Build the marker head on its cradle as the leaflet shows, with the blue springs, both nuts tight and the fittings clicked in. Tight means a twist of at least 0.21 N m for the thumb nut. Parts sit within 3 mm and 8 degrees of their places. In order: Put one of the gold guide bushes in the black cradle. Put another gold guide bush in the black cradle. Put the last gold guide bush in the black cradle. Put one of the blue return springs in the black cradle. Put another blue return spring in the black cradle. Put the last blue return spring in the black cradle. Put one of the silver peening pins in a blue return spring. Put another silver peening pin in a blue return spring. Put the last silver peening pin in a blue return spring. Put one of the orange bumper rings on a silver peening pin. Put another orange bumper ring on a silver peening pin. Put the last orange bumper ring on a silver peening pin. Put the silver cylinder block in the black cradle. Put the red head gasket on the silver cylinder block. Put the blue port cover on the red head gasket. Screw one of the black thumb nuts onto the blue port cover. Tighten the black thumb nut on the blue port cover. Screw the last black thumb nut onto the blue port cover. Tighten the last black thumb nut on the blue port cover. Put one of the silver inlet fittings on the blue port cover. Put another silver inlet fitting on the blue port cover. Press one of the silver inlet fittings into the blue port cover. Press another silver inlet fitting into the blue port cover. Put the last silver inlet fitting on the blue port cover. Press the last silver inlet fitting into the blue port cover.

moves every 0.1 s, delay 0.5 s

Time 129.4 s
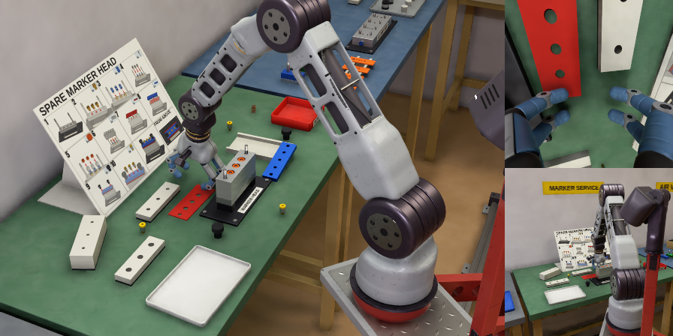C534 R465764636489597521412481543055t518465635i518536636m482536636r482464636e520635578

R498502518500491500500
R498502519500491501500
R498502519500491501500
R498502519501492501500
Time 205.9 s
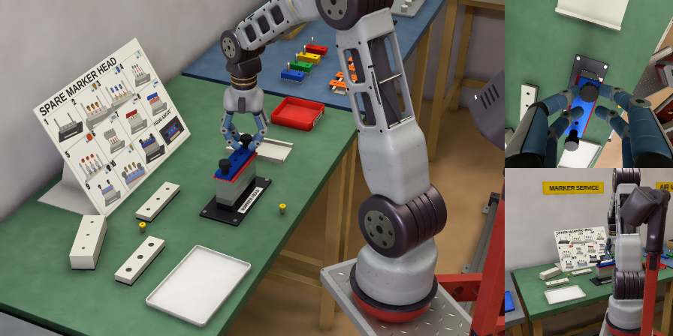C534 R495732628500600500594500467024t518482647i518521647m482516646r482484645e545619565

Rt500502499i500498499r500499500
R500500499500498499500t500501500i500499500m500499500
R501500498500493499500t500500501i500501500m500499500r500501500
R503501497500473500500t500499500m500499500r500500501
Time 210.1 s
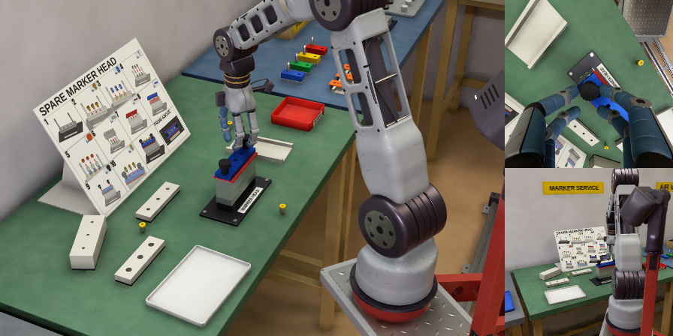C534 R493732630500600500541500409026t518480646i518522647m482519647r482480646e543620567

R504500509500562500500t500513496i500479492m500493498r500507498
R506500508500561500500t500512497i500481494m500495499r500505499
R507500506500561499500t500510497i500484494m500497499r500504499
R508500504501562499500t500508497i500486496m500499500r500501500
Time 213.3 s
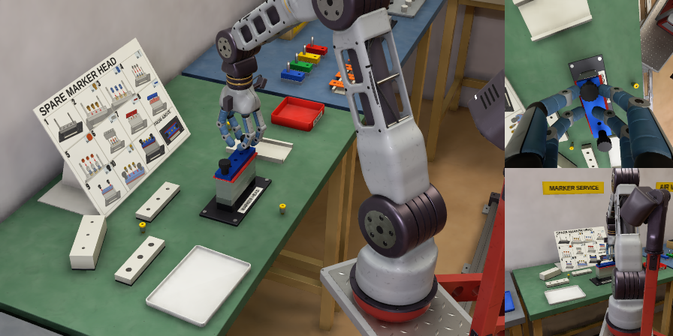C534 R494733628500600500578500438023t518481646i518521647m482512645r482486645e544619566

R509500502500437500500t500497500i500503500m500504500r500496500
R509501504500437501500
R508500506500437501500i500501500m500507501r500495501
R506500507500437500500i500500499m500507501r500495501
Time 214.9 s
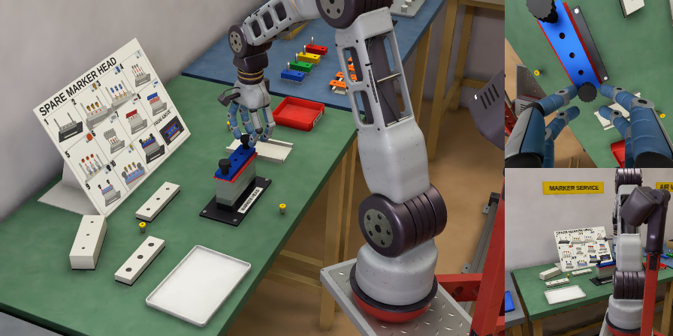C534 R499733635500600500420500560031t518477646i518524647m482523646r482477646e545620570

R493500494500438500500
R494500493500437501500
R496499491500437501500
R498500491500437500500
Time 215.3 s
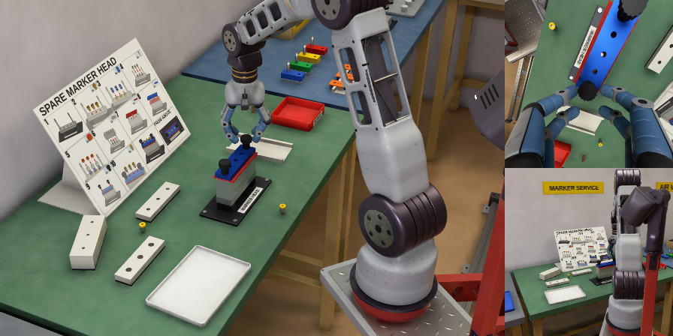C534 R496733636499600500403499475031t518477646i518524647m482523646r482477646e543621570

R500500491500438500500
R501500491499442501500
R501500494500462501500
R501500498500485500500
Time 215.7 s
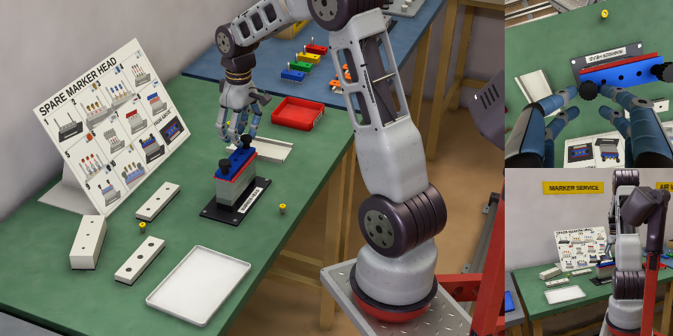C534 R493733633499600500459499409031t518477646i518524647m482523646r482477646e543621569

hold
hold
R500500500500502500500t500501500i500498500m500499500r500501500
R500500501501504500500t500504500i500495500m500496500r500504500
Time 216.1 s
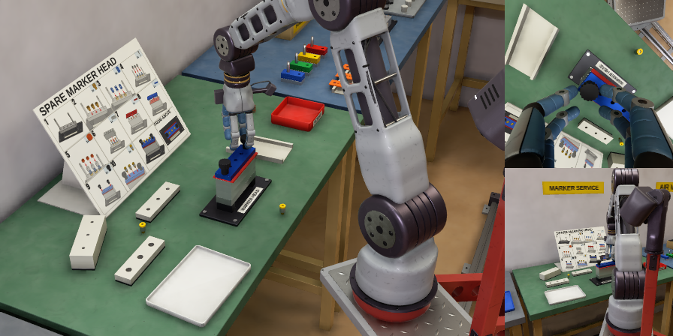C534 R493733630499600499540500409031t518477646i518524647m482523646r482477646e543620567

R500500501501507500500
R500500502500514500500t500504500i500499500m500496500r500504500
R499500505500532500500t500503499i500493498m500495499r500505499
R499501508500550499500t500509496i500484494m500487495r500513495
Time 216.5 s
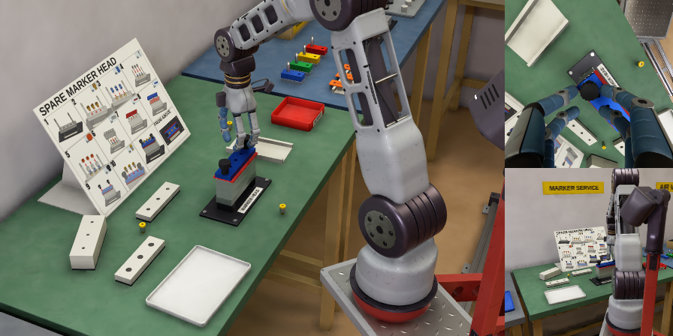C534 R493733629500600500545500411031t518477646i518524647m482523646r482477646e543620567

R500501509500559499500t500514494i500476490m500480491r500520491
R502500509500561500500t500513495i500479492m500486494r500514494
R504499509501562500500t500514495i500479492m500492497
R505500508501562500500t500512496i500481493m500496499r500504499
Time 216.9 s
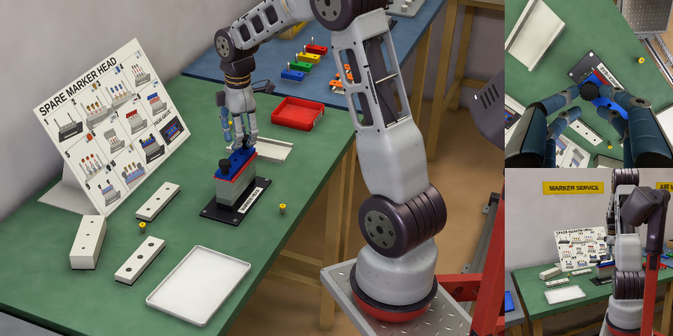C534 R493733630500600500530500405025t518481646i518522647m482519646r482481646e543620568

R507500506500562500500t500511497i500483494m500498500r500502500
R508500504500562500500t500510497i500485495m500499500r500501500
R509500502500562499500t500509497i500487496m500501501r500499501
R509500500500562499500t500507497i500490497m500503501r500497501
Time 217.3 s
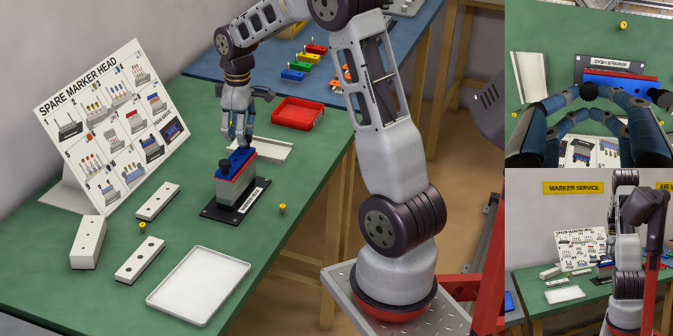C534 R493733634500600500450500414022t518482646i518519646m482506641r482494641e543621570

R508500498501562500500t500506498i500492498m500504502r500496502
R508500496501562500500t500505499i500493499m500505502r500495502
R507500495500562500500i500494498
R506500493500562500500t501507498m500502500r500499500
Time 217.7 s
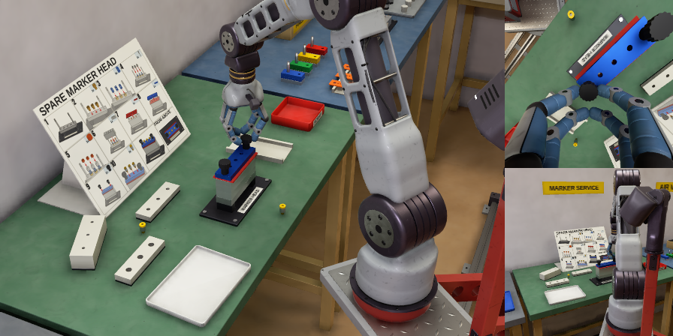C534 R496733636500600500401500484022t518481646i518519646m482507642r482493642e544621570

R504501492500562499500t501506498m500501500r500499500
R502501491500562499500i500495498m500501500r500499500
R499500491501562500500t500506498
R498500491501562500500t500508497i500492498m500498499r500502499
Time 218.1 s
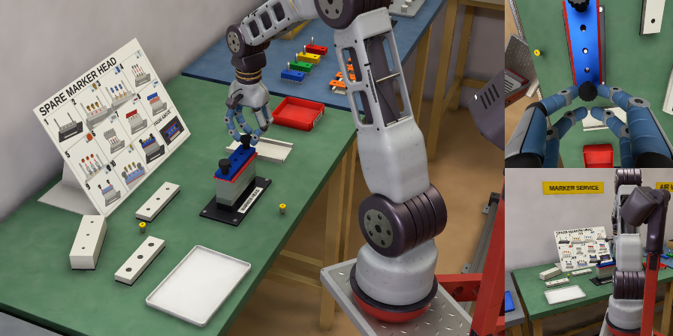C534 R500733635500600500425500566023t518480647i518519647m482511644r482489644e546620569

R495501492500562500500t500509497i500490497m500496499r500504499
R494501493500561499500t500510497i500489497m500495499r500505499
R492500494501561499500m500496499r500504499
R491500496501562499500t500508498m500499500r500501500
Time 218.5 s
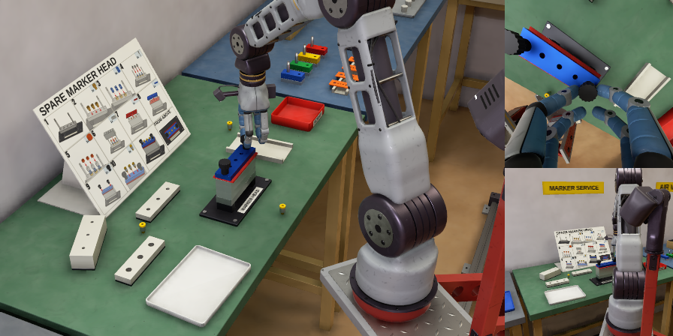C534 R502733631500600500504500600023t518480647i518519646m482513644r482487644e547618566

R491501498501562500500t500507498i500491497m500502500r500498500
R490501500500562500500t501505498i500493498m500505501r500495501
R491500502500562500500t501504499i500495499m500506502r500494502
R492501504500558500500t501503499i500495499m500505502r500495502
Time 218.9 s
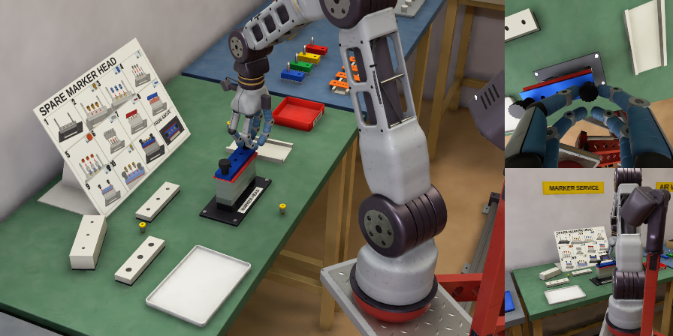C534 R500733628500600500579500561022t518481646i518519646m482509643r482491643e547618565

R495500503501537500500t500504499i500493498m500501501r500499501
R498500501500515500500t500505498i500492497
Rm500499499r500501499
Ri500492498
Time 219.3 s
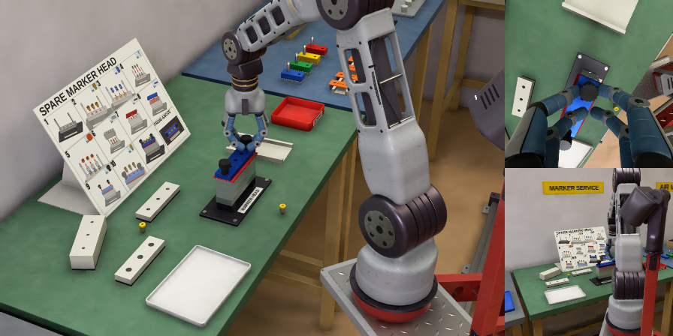C534 R496733627500600500597500477023t518481646i518520647m482511644r482489644e545619565

hold
Rt500507498i500489497m500497499r500503499
R500500500500499499500t500503499i500495499m500499500r500501500
R500501501500498499500t500499500i500500499m500501500r500499500
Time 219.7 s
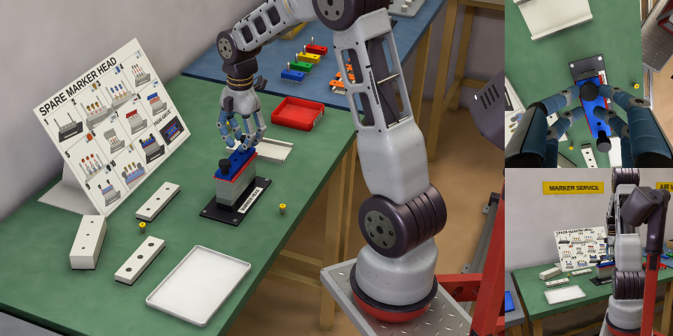C534 R494733628500600500578500437023t518481646i518520647m482513645r482487645e544619566

R502501500500484500500i500501500
R505500498500461500500t500499500m500502501r500498501
R508500497500444500500t500499500i500501500m500502500r500498500
R509500499499438500500t500498500m500502500r500498500
R510500501499438501500t500497500i500502500m500503500r500497500
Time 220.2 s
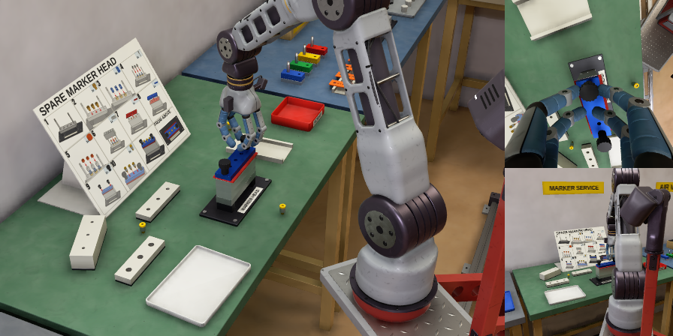C534 R494733628500600500579500438024t518481646i518520647m482512644r482488644e544619566

R509500503499438501500t500498500i500501500m500506501r500494501
R508500505500437500500m500507502r500494502
R506500507500437500500r500494502
R505500508499437500500m500504501
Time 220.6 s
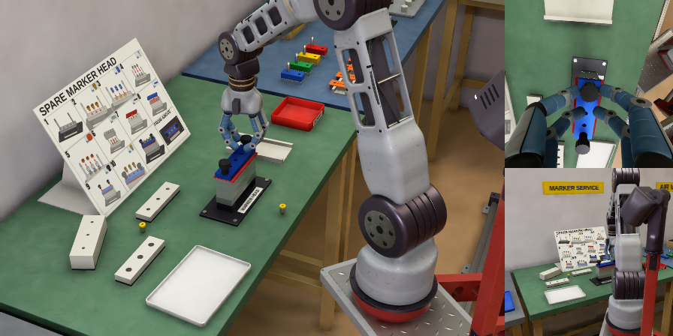C534 R496733627501600500600499491027t518479646i518522647m482514644r482486644e545619565

R504500509499438500500
R501500509499438500500r500498500
R499500509499437500500
R497500509499437500500r500499500
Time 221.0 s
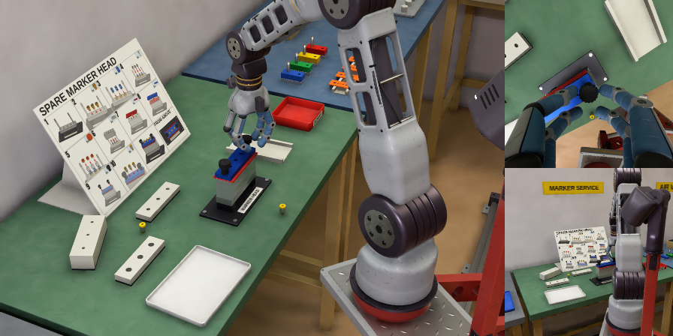C534 R500733629500600501569499572030t518477646i518523647m482520646r482480646e547618565

R496500508500437501500
R494500507500438501500
R492500505499438500500
R491500503499437500500
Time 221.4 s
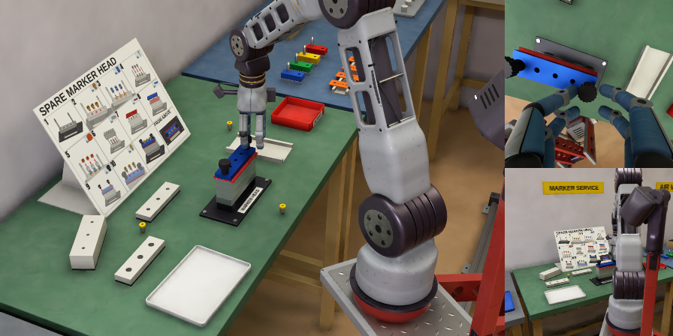C534 R501733632501600500487500599031t518477646i518523647m482523646r482477646e546619568

R490500501499437500500
R490500499500437500500
R491501497500438500500
R493500496499438501500
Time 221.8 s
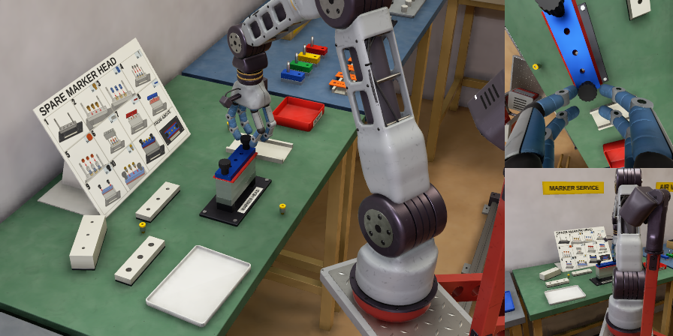C534 R499733636500600500415500552031t518477646i518523647m482523646r482477646e545620570

R493500494499438500500
R495500492499437500500
R496500491499437500500
R499500491499437501500
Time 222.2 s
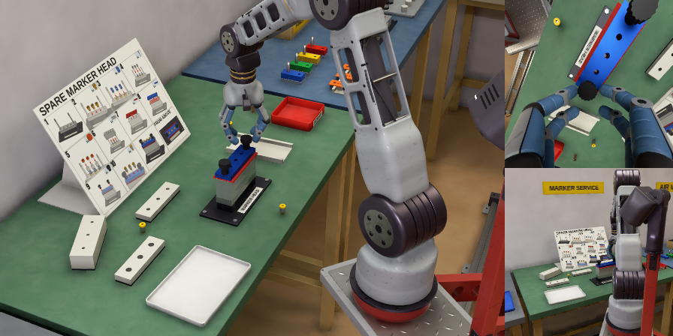C534 R495733636501600500406501466031t518477646i518523647m482523646r482477646e543621570

R501500490499438501500
R502499493500451500500
R501500496500475500500
R500500499500493500500
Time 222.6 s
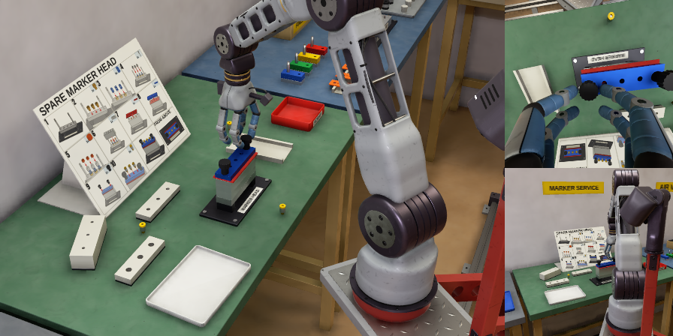C534 R493733633501600500468500405031t518477646i518523647m482523646r482477646e542621569

hold
R500500500500500500500
R500500500
hold
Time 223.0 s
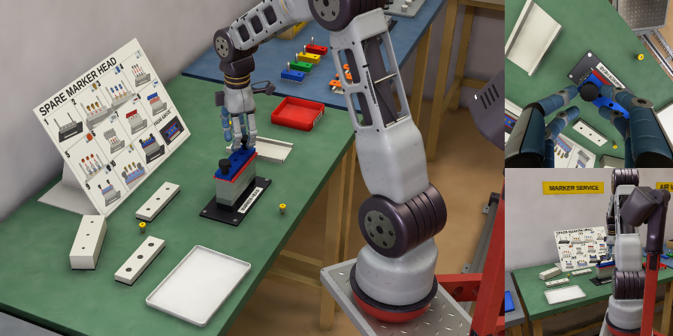C534 R493733630501600500542500409031t518477646i518523647m482523646r482477646e543620567

Rt500503500i500496499m500497500r500503500
R500500500500502500500t500504500i500494499m500496500r500505500
R500500500500503501500t500504500i500495500m500496500
R500500501500505501500t500504500i500501500m500496500r500505500
R499500502500508500500t500499500i500501500m500496500r500505500
R499500502500512500500t500499500m500496500
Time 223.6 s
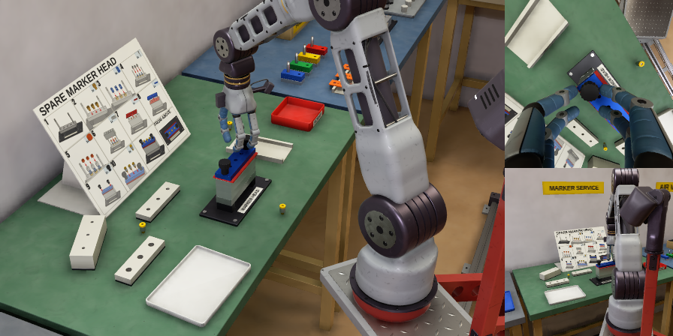C534 R493733630500600500544500410030t518477646i518523647m482523646r482477646e543620567

R499500503500524500500t500505498i500491497m500495498r500505498
R499500506500542500500t500514495i500479492m500484493r500516492
R500500509500555499500t500522491i500469486m500474487r500526486
R502500509500560499500t500523490i500467485m500477487r500523487
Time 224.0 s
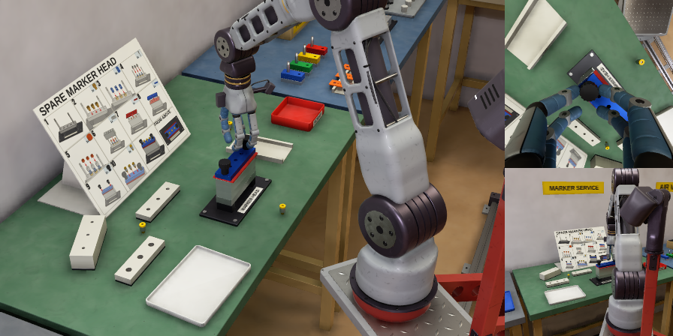C534 R493733630500600500539500408025t518481647i518522647m482518646r482482646e543620567

R504500508500560500500t500523489r500518490
R505500507501560500500m500482490
R506500506501560499500
R507500504500560499500t501521491i500471487m500485492r500515492
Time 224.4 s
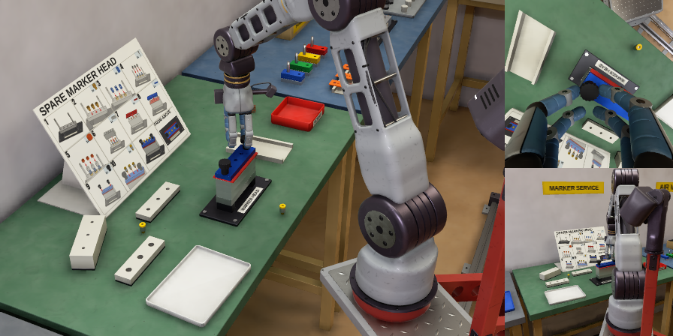C534 R492733632500600500496500400023t518482646i518520646m482507642r482494642e542621569

R508500503500560500500t501523489i500468485m500482490r500518490
R508500501500561500500
R508500498501561500500t500524489i500469485
R507500497501560500500
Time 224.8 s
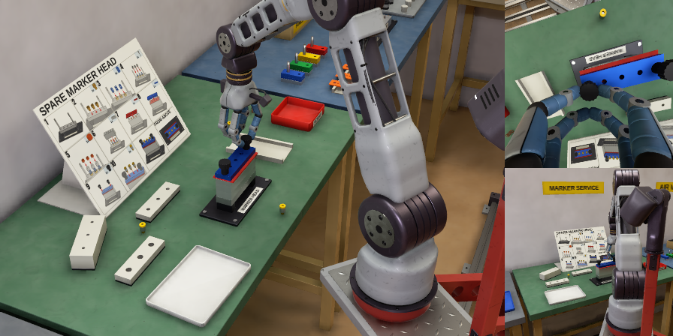C534 R494733635500600500422500438021t518482646i518519646m482505642r482495641e543621570

R506500495500560500500
R505500494500561500500
R504500494500556499500
R502500494501547499500
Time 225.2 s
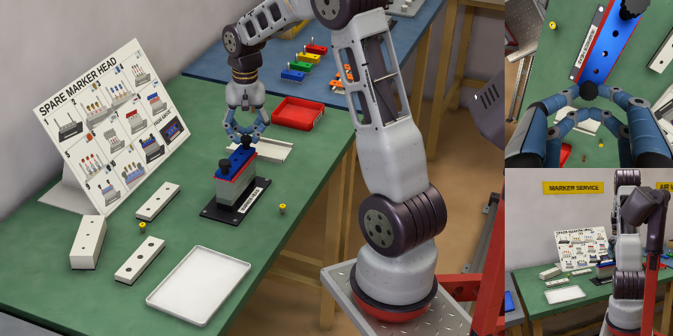C534 R498733636500600500402500519021t519481646i518519646m482506642r482495641e545621570

R500500495501540500500
R499500495501537500500
R499500495500537500500
R498500495500537500500
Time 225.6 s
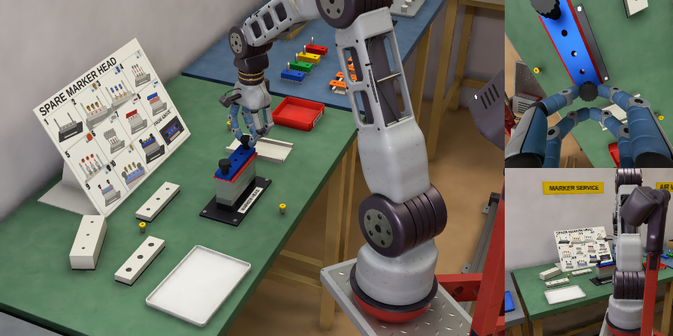C534 R501733634500600500450500586021t518481646i518518646m482506642r482495641e546619568

R497500495501537500500
R497500496501537500500
R496500496501537500500
R495500497500537500500
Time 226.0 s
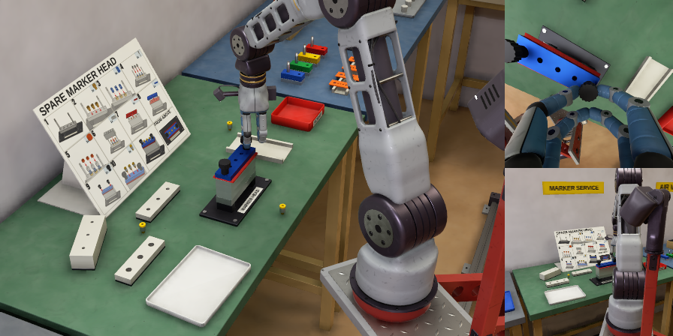C534 R502733631500600500505500600021t518481646i518519646m482506642r482495641e547619566

R495500497500537500500
R495500498500538500500
R494500498501538500500
R494500499501537500500
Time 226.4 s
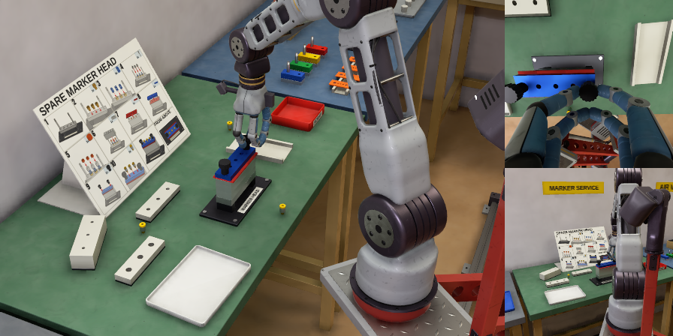C534 R501733629500600500555500584021t518481646i518518646m482506642r482495641e547618565

R495500500500532500500
R496500500500523500500
R500500500500500500500
Ri499469485
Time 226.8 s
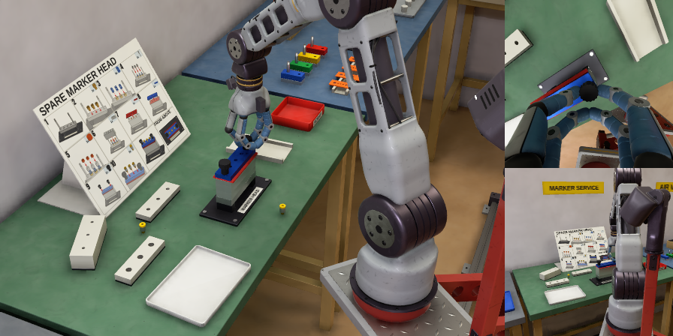C534 R499733627500600499589500545021t517482646i518519646m482506642r482495641e547618565

Ri499469485
Ri498469485
Ri498469485
Rt501522490i498470486m500483491r500517491
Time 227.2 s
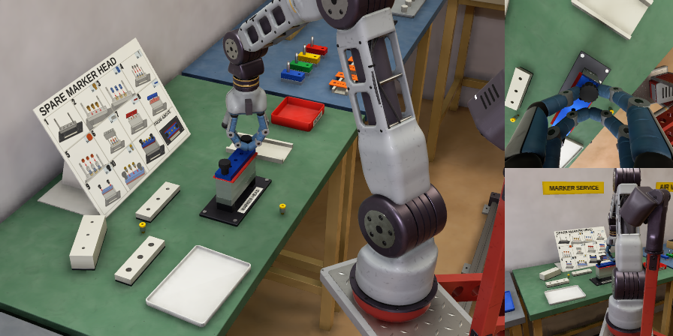C534 R497733627500600500600500509020t516483646i518519646m482506642r482495641e546618565

R499500500500502500500t501511496i499485495m500491496r500509496
R499500500500503500500t500499500i500499500m500499500r500501500
Ri500501500m500501500r500499500
R500500500500500500500t500499500
R501500500500497500500m500500499r500500499
R501500500500496500500t500499500i500500499m500501500r500499500
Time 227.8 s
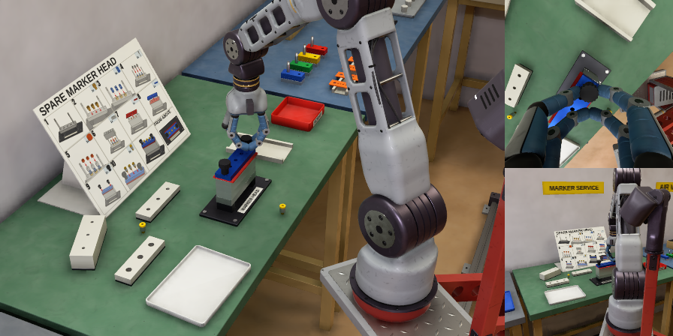C534 R498733627500600500599500516021t517482646i518519646m482506642r482495642e546618565

R500494500t500495500i500504500m500506501r500494501
R500485500500501500500t501493500i500507500m500512503r500487503
R503482497500497500500t501495500i500505500m500513503r500486503
R509487491500487500500t501499500i500502500m500511503r500489503
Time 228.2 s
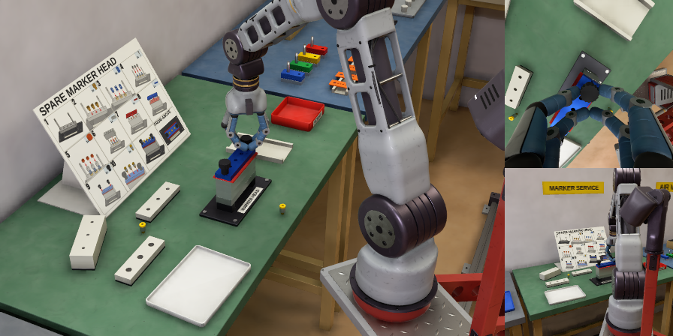C534 R498733627500600500599500517025t517480646i518522647m482508642r482493642e546618565

R515497486500474500500i500498500r500493502
R520506482499463500500m500504501
R522512479499457500500
R523515478500455500500
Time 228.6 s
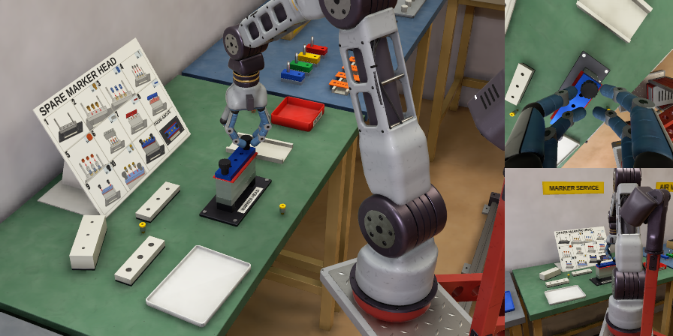C534 R498729627500600500598500519037t518474647i518527646m482518645r482483644e548617563

R524516478500455500500r500499500
R524517478500455500500
R523517478500455500500
R522518479500455500500
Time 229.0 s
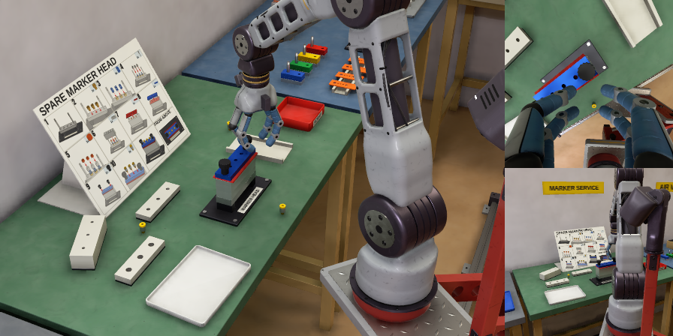C534 R505730620500600500578501562034t518475647i518525646m482524646r482476646e553615557

R519524482499462500500
R515533486499472500500
R510535491500484500500
R505529495
